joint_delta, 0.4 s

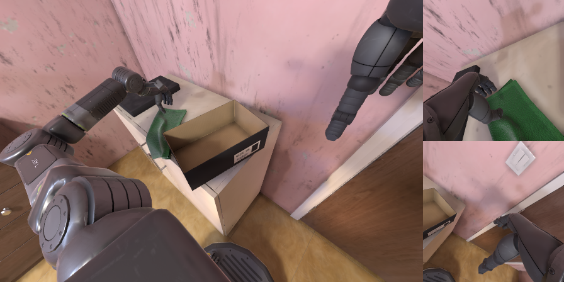R joints 141 11 -79 104 -83 100 -86, 365 52 343, 0 0 -100, 100 0 0, 96, tips 15 -12 123, 21 106 124, 4 106 125, -13 107 122, -28 104 102. L joints -51 71 67 98 70 -60 19, 382 647 66, 4 0 -100, -89 -45 -3, 44, tips 15 -17 124, 21 -76 126, 4 -76 125, -13 -77 122, -28 -78 109. Torso joints 184. Camera 130 61 483, 41 50 -76, 68 -72 -11

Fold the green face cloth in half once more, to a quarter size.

L533585411423471496608499t500500500m500500500r500500500l500500500
